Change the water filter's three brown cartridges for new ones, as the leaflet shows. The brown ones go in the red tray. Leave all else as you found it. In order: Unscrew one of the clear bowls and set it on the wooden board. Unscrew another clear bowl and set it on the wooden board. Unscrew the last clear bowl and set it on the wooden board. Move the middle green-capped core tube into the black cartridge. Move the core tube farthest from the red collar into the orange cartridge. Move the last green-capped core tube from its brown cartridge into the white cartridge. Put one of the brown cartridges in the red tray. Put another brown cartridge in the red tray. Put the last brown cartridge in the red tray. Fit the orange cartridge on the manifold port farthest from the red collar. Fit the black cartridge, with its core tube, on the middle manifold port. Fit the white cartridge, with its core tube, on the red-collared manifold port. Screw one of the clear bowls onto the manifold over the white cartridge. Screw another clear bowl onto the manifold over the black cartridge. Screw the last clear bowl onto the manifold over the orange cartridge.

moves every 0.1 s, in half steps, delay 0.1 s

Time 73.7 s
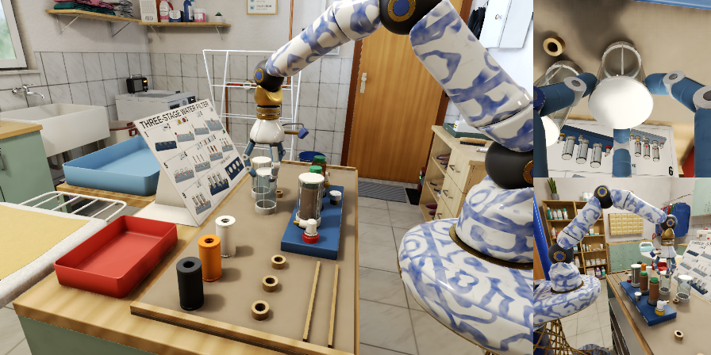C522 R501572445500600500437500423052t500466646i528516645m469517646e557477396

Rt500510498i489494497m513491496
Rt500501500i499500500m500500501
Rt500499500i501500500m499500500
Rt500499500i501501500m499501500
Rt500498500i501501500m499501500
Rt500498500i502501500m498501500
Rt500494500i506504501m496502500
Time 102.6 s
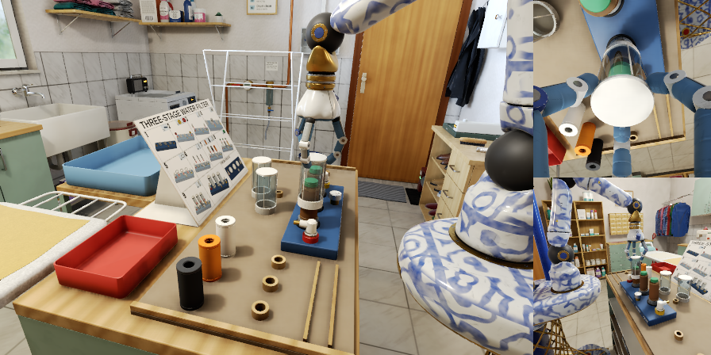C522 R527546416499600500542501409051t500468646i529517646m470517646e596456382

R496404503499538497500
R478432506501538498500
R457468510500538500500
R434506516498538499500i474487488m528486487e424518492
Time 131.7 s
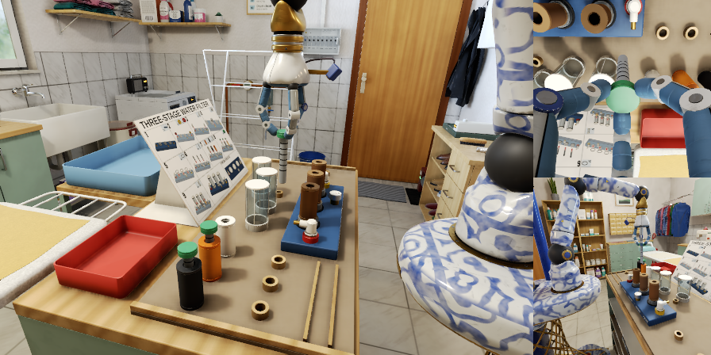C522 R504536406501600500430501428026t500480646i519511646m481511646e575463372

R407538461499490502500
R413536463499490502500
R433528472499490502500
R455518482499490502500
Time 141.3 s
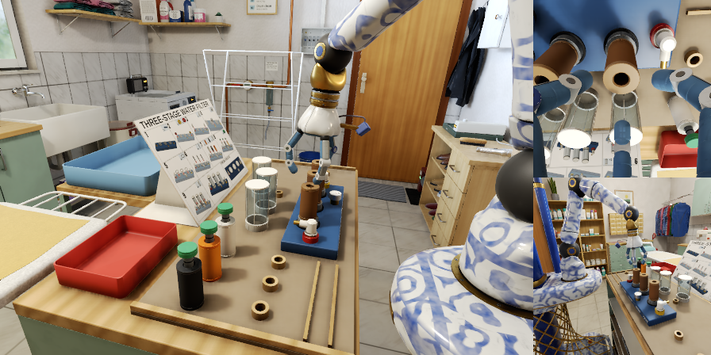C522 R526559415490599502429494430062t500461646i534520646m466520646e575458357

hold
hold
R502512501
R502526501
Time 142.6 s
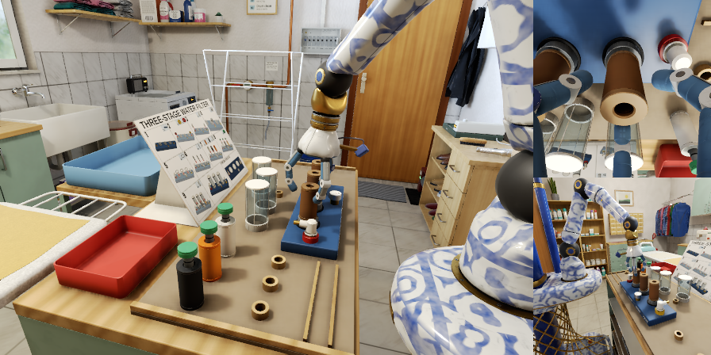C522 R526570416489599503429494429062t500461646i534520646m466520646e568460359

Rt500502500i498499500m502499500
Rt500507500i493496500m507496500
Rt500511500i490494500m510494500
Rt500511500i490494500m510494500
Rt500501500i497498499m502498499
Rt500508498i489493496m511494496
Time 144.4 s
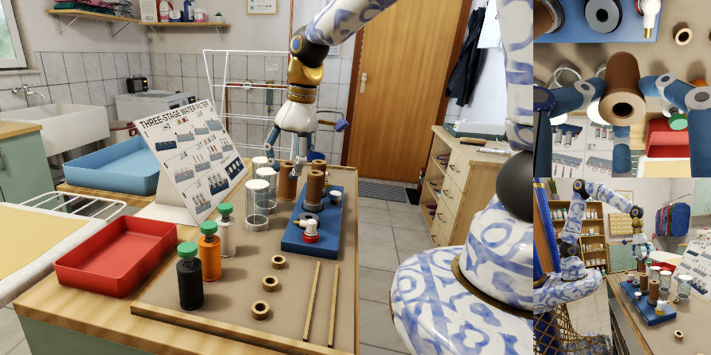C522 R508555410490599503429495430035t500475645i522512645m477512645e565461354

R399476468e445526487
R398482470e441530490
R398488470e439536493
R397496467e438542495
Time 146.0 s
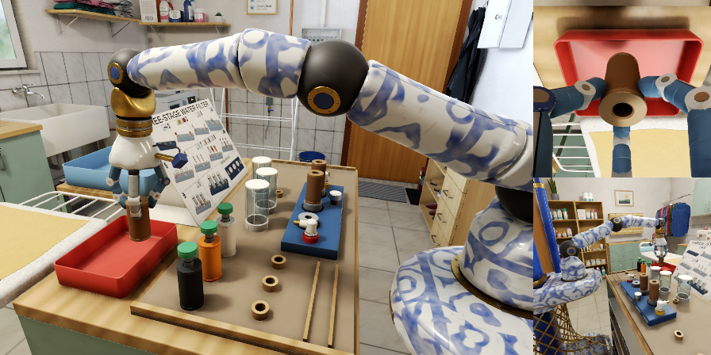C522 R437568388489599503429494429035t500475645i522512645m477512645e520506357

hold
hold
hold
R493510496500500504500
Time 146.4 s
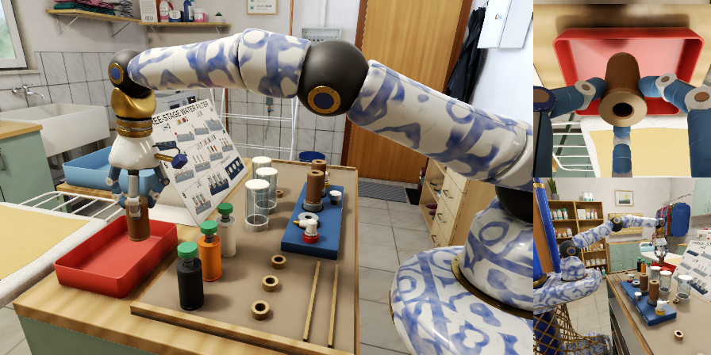C522 R437568388488599503429494429035t500475645i522512645m477513645e520505357

R487524490501500510500
R489542491
R494552494
R497550501
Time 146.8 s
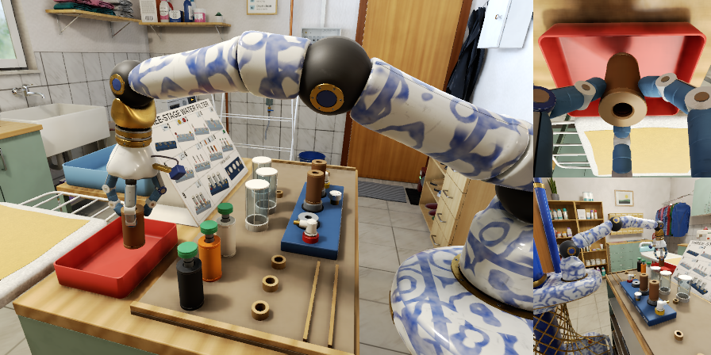C522 R435573386484599503430491429035t500475645i522512645m477513645e520505355

R500542500
R503530499
R500522500
R500512500
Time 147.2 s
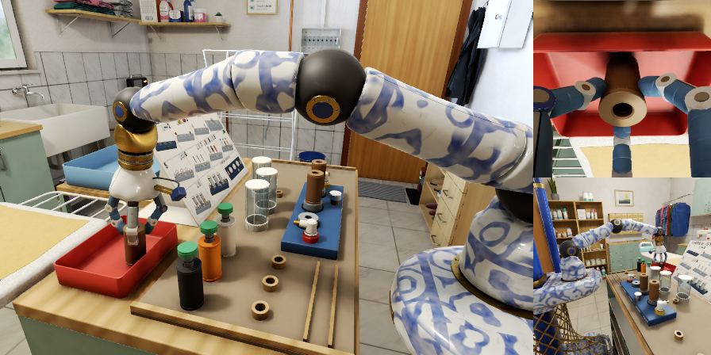C522 R435583386484599503430491429035t500475645i522512645m477513645e519508354

Ri474490486m526488486
hold
hold
Rt500508497i486494495m514494495
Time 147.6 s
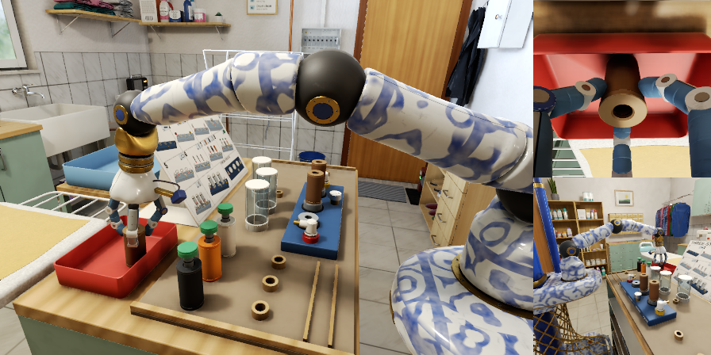C522 R434583386484599503430491429035t500476645i522513645m477513645e519508354

Rt500499500i500499500m501500500
Ri501500500m499500500
Rt500498500i502500500
Rt500498500i502501500m500500499
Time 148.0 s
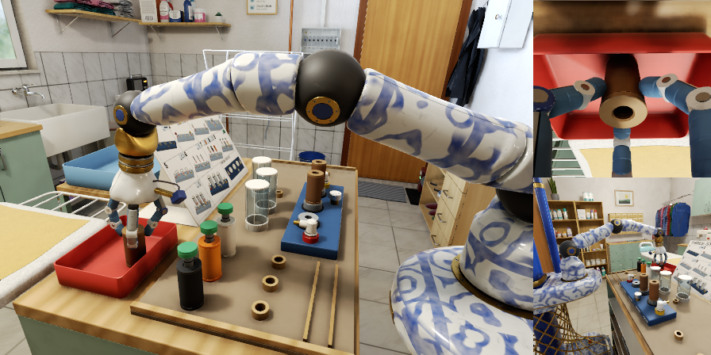C522 R434584386484599503430491429038t500475645i523513645m474514646e519508354

Rt500497500i502501500m500501499
Rt500490501i508505500m493505500
Rt500490502i508505501m491506501
Rt500491501i507505501m493504501
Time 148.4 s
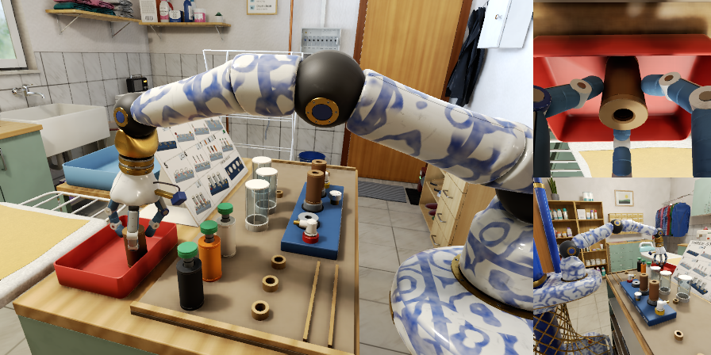C522 R435584386484599503430491429049t500468645i528516645m471517645e519508354

Rm497502501
Rt500498500
hold
R500488500i501500500
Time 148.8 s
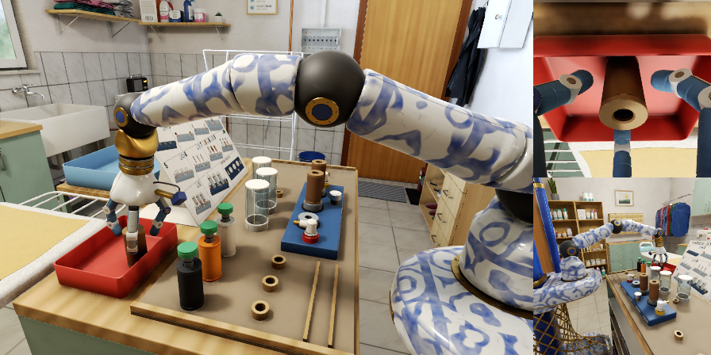C522 R435584386484599503430491429061t500462646i533519646m466520647e519508354

R500468500
R505448503
R512432507
R531436518
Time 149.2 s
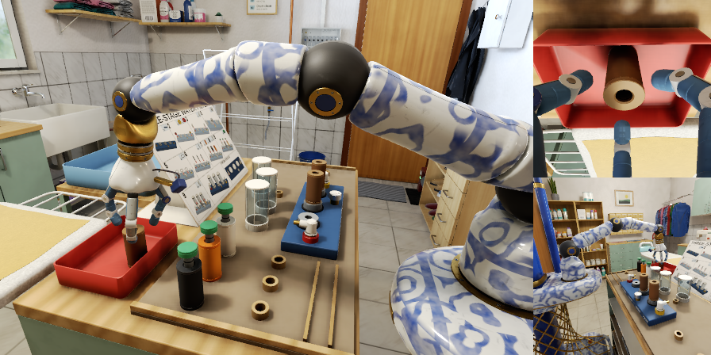C522 R436574387484599503430491429062t500461646i533519646m466520647e521504354

R562454533500502500500e536432486
R582470542498504499500e546424484
R591474547498504499500e550426493
R593478550500504500500
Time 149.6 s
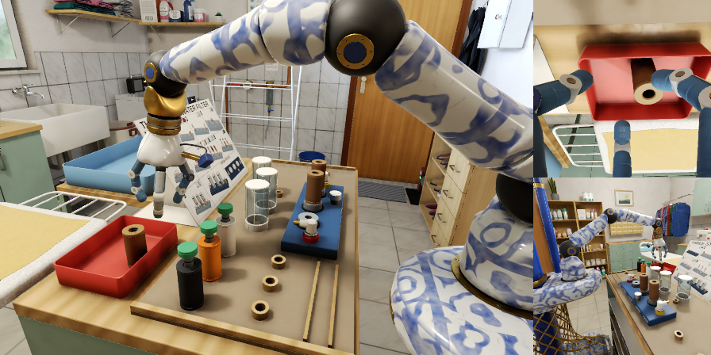C522 R451566395483598503428490431062t500462646i533519646m466520647e530488353

R596482549500504500500
R596486549499506497500
R598490550499506497500
R597492552499504497500
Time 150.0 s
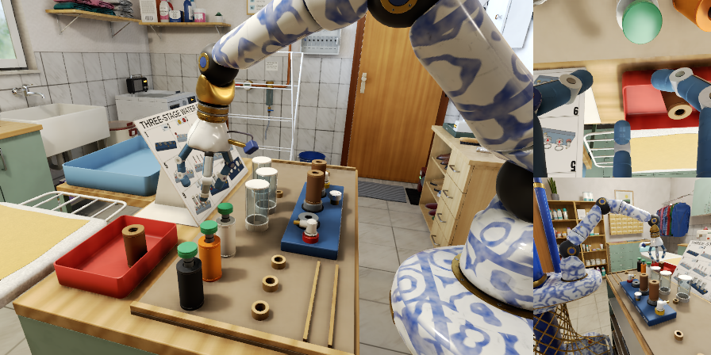C522 R469564405483598503426489433062t500462646i533519646m466520647e539478354

R597492552498504499500
R595494551498506499500e542472515
R596494549e541476514
R596492549499504497500e541476516
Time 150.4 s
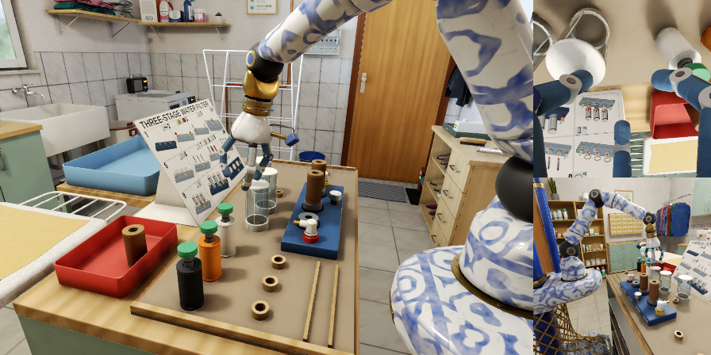C522 R490562416482598503424488436062t500462646i533519646m466520647e550470358

R595492551498506499500e539478520
R595492551
R596494549499504497500
R594494548499506497500
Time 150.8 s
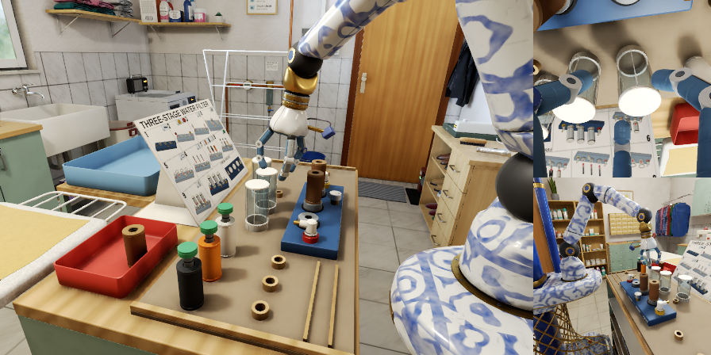C522 R514561428482598502422487439062t500462646i533519646m466520647e561464363

R591494547498506499500
R576494540498504499500
R556496531498504499500
R533498519
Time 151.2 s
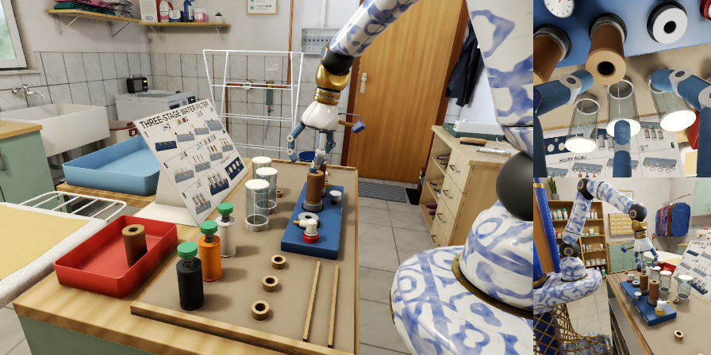C522 R530560437482598502420486442062t500462646i533519646m466520647e566462367

hold
hold
hold
R500500500
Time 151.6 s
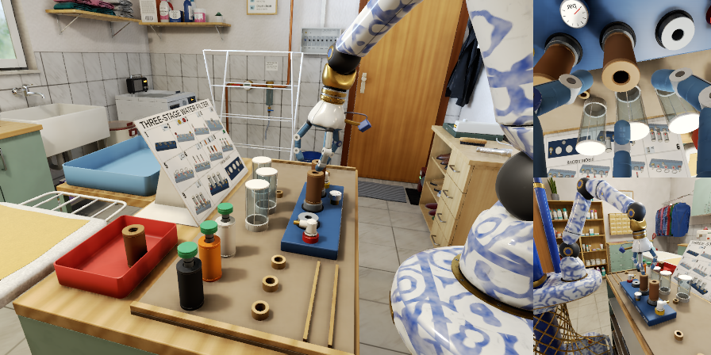C522 R532560438483598502420487442062t500462646i533519646m466520647e567462368

R501502498
R504520497
R505540498
R504550500
R502544501502502501500e476512510
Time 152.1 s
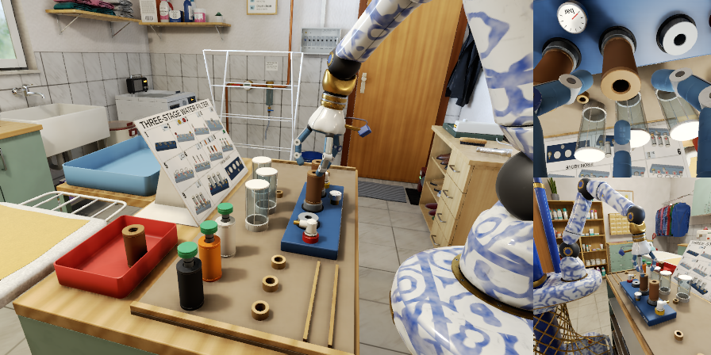C522 R533566437483599501420487442062t500462646i533519646m466520647e564464370

R501526498e485508503
hold
hold
R500500500
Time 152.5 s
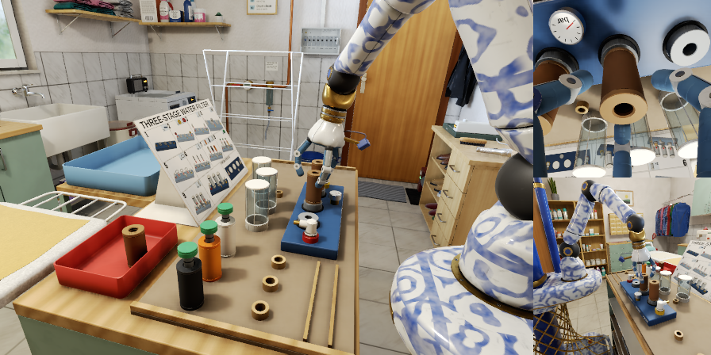C522 R533570437482598502419487443062t500462646i533519646m466520647e562465370

Rt500502500i498499500m502498500
Rt500508500i493496500m507496500
Rt500511500i490494500m510494500
Rt500511500i490494500m510494500
Rt500502500i496498499m504498499
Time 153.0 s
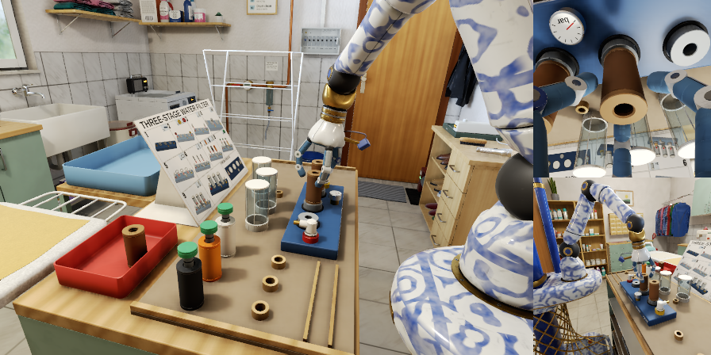C522 R533570437482598502419487443045t500470646i526515646m473515647e562465370

Rt500509497i488493495m513493495
Rt500517493i479488489m521488489
Rt500521491i474486486m526485486
R500496500
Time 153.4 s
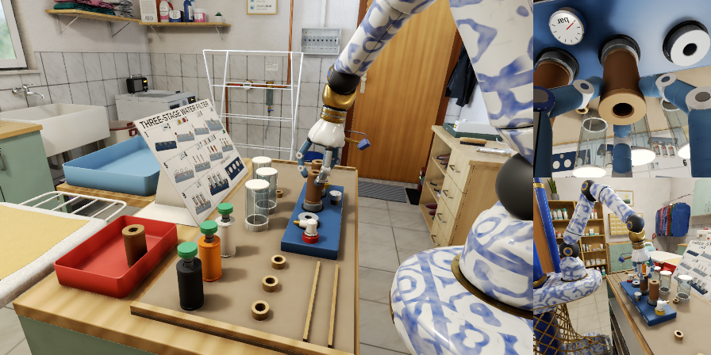C522 R533570437482598502419487443035t500475646i522512645m478512645e562465370

R498478499m524486487
R493458496i476487487
R473444483
R447440468
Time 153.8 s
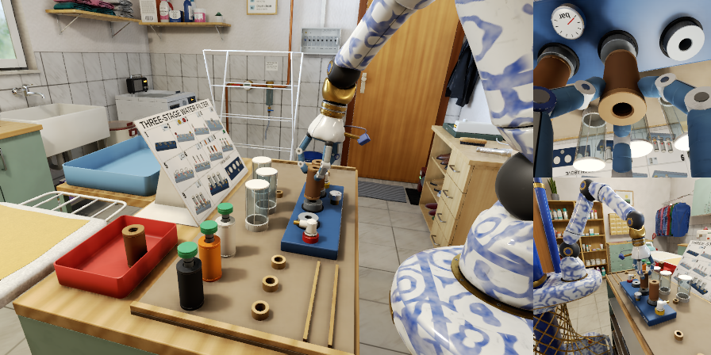C522 R531564437482598503419487443034t500475646i522512645m479512645e566462367

R430442456
R422446451
R417456448
R411468446
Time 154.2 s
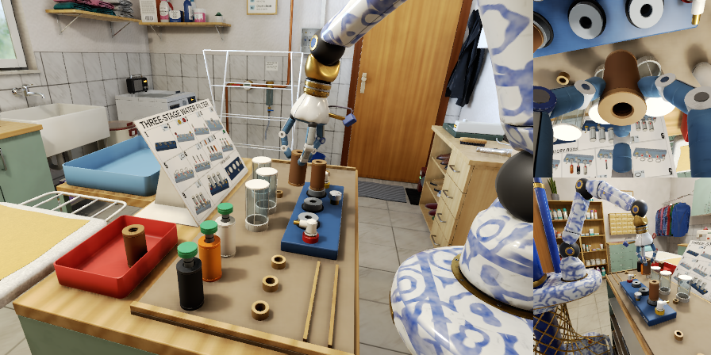C522 R516552427483598503419487443034t500475646i522512645m479512645e566461360

R411484443
R409494442498498499500e460516477
R409498442e454520476
R407502441
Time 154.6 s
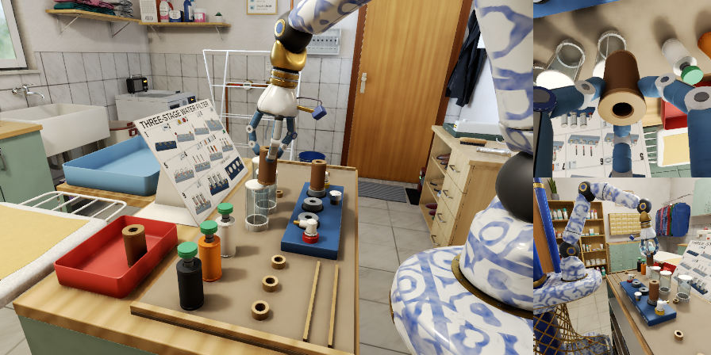C522 R497549414484599502419488442034t500475646i522512645m479512645e558464355

R409502442
R409502442
R409504442
R410508440
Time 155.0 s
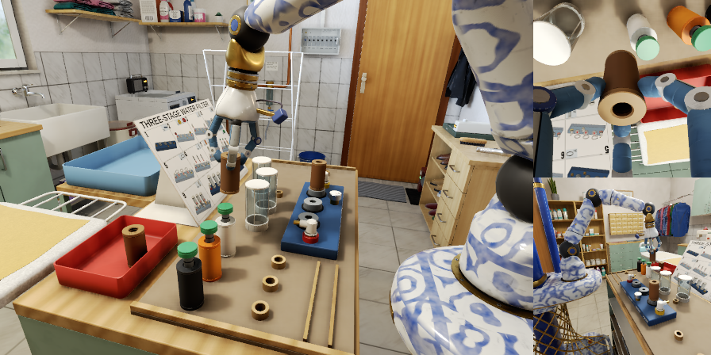C522 R477549401484599502419488442034t500475646i522512645m479512645e548470351

R411512443
R411516443
R411520443e443556484
R412524444
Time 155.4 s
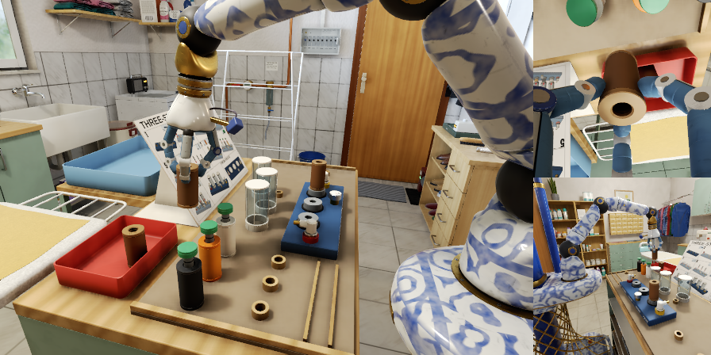C522 R457552389484599502419488442034t500475646i522512645m479512645e536481348

R411526443
R412528448
R421540453
R436550459499500502500
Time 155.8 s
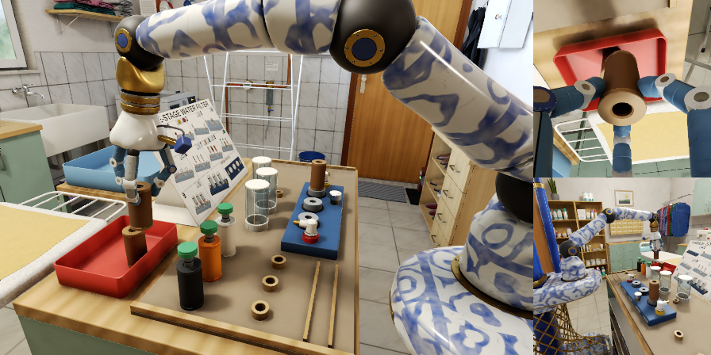C522 R440557378484599502419488442034t500475646i522512645m479512645e527493348

R461550476
R482542492
R496522500
R499506502
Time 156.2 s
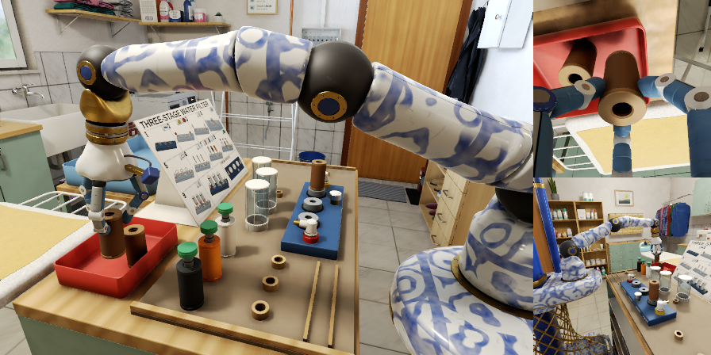C522 R431568372484599502419488442034t500475646i522512645m479512645e520506350

hold
hold
R499520502
R498544503502500501500
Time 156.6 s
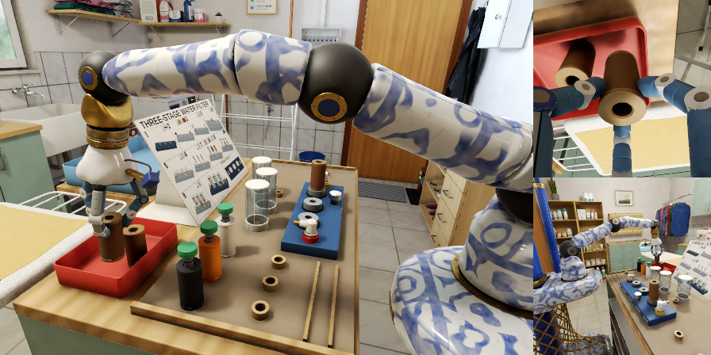C522 R431570372484599502419488442034t500475646i522512645m479512645e520507350

R499558502
R500560500i475489487m523486487
R501548498
R500534500
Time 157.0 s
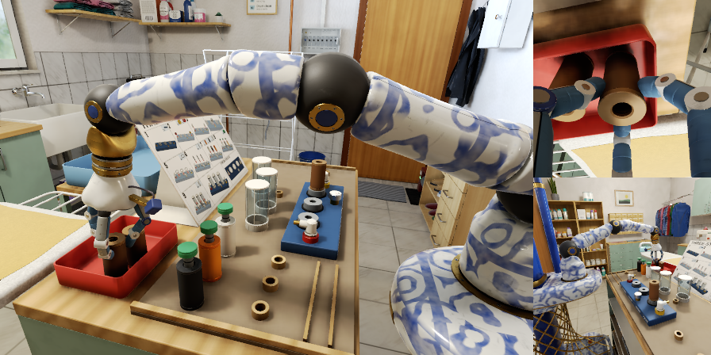C522 R430581372483599502419488442034t500475646i522512645m478512645e519509349

R502516501
hold
Ri477486487
hold
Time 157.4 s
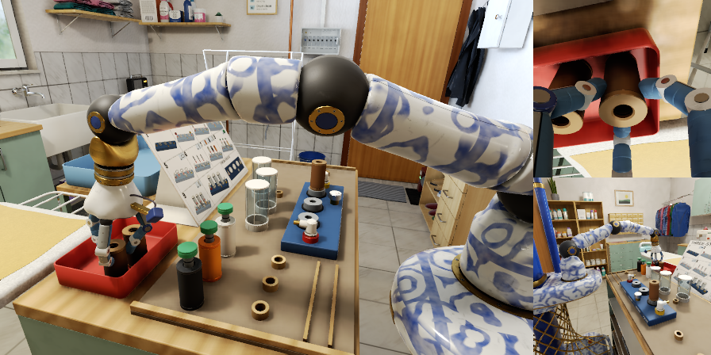C522 R430584372483598502419487442034t500476645i521513645m478513645e518510348

Rt500514494i482489491m519489491
Rt500505498i493496498m507496498
Rt500499500i500501500m499500500
Ri501501500m499500500
Rt500498500i502500500m499500500
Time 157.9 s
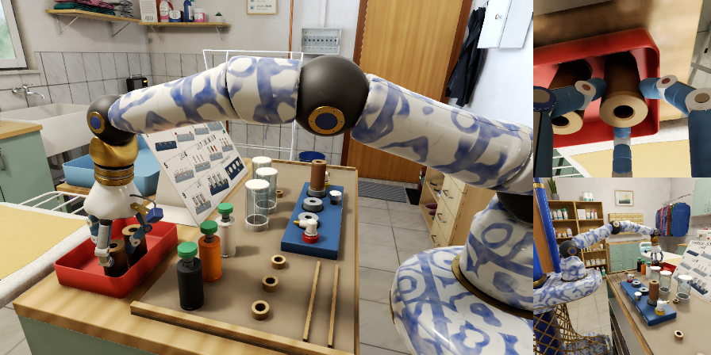C522 R430584372483599502419488442037t500475645i522515645m475514646e518510348

R500502500t500497500i502500500
Rt500493500i505502500m496502499
Rt500491501i508504501m493505500
Rt500492501i507503501
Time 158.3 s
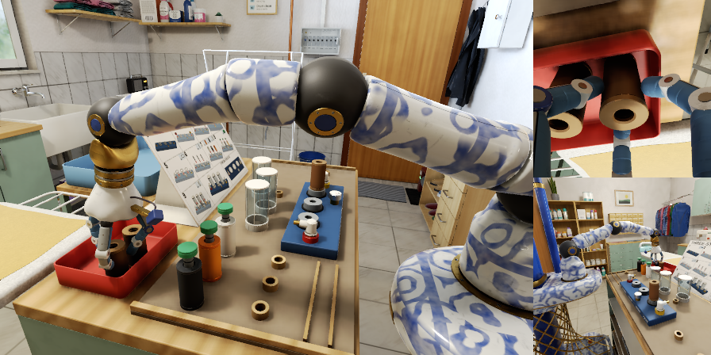C522 R430585372483599502419488442045t500470645i525516645m473515646e518510348

Ri505502501m496503501
R500496500
R500478500
R502456501i501500500
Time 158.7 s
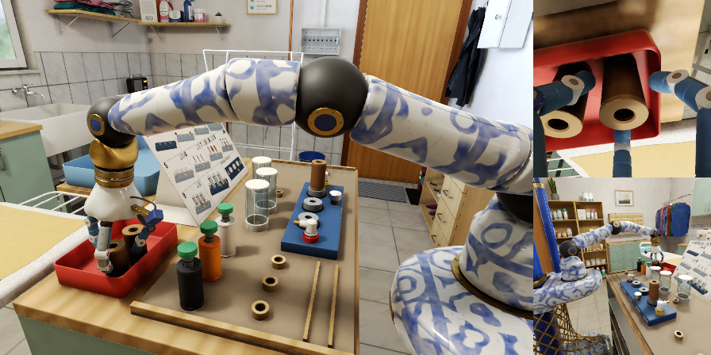C522 R430584372483599502419488442057t500464646i531518647m468519646e518510348

R508438507
R519432515e515462497
R544446536500498500500e528440491
R568466554500494500500
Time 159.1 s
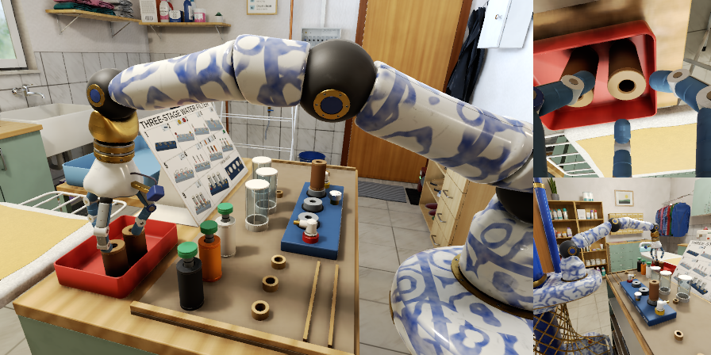C522 R433571374483598502420487442058t500464646i532518647m468519647e522500348

R584478568503492499500
R588480568504492497500
R588482568502492497500
R587482570502494497500
